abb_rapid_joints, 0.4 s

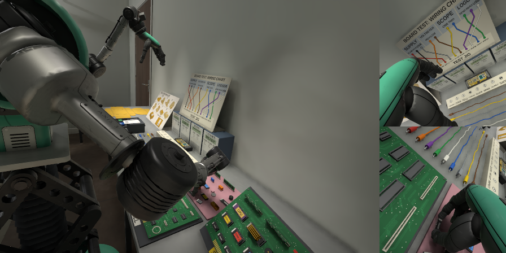R joints 42 44 -62 79 95 -58 -74, 444 -159 18, 0 0 -100, 0 100 0, 10, tips 15 28 124, 15 63 126, 6 43 73, -10 40 65, -21 39 59. L joints 73 54 -28 114 67 -111 38, 451 264 498, -1 0 -100, -100 0 1, 96, tips 15 12 123, 21 -106 124, 4 -106 125, -13 -107 122, -28 -104 102. Torso joints 341. Base. Camera 79 -610 478, 56 77 -31, 82 -57 9
T_ROB_R: MoveAbsJ [42.1,43.7,-62.4,79.2,94.6,-58.4,-74.0], vmax, fine, tool0;
T_ROB_R: g_MoveTo 10.2;
T_ROB_R: Set_thumb [15.0,28.2,124.3];
T_ROB_R: Set_index [15.4,63.3,125.6];
T_ROB_R: Set_middle [6.5,43.4,73.1];
T_ROB_R: Set_ring [-9.9,40.1,64.8];
T_ROB_R: Set_little [-21.5,39.0,58.5];
T_ROB_L: MoveAbsJ [73.3,53.9,-27.8,113.5,66.5,-111.4,38.2], vmax, fine, tool0;
T_ROB_L: g_MoveTo 96.0;
T_ROB_L: Set_thumb [15.0,12.0,123.1];
T_ROB_L: Set_index [21.1,-105.7,124.2];
T_ROB_L: Set_middle [4.0,-106.2,125.3];
T_ROB_L: Set_ring [-12.5,-106.9,121.5];
T_ROB_L: Set_little [-28.1,-104.4,102.2];
Set_torso [340.9];
Set_base [0.0,0.0,0.0];

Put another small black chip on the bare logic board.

T_ROB_R: MoveAbsJ [42.4,51.2,-63.6,93.5,92.8,-56.1,-63.2], vmax, fine, tool0;
T_ROB_R: g_MoveTo 6.9;
T_ROB_R: Set_thumb [15.2,30.3,123.8];
T_ROB_R: Set_index [16.0,61.2,125.2];
T_ROB_R: Set_middle [6.4,43.3,72.9];
T_ROB_R: Set_ring [-10.0,40.1,65.4];
T_ROB_R: Set_little [-20.6,38.8,58.8];
T_ROB_L: MoveAbsJ [73.1,54.0,-27.8,113.7,66.5,-111.3,38.3], vmax, fine, tool0;
Set_torso [341.7];
